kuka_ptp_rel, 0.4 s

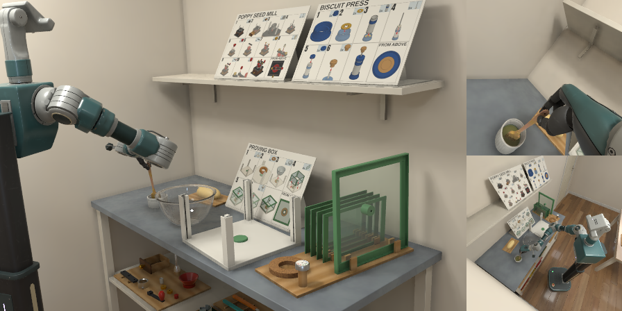R joints 46 37 -70 101 -5 -62 77, 630 -77 200, 43 1 -90, 90 -2 43, 0, tips 15 38 124, 16 54 125, 7 45 63, -10 43 56, -22 41 51. Torso joints 908. Base. Camera -1130 -1194 710, 90 37 -23, 36 -93 -5

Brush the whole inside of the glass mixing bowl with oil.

PTP_REL {A1 3.75, A2 1.31, A3 2.08, A4 4.95, A5 5.91, A6 -4.71, A7 -3.96}
GRIP(0.4)
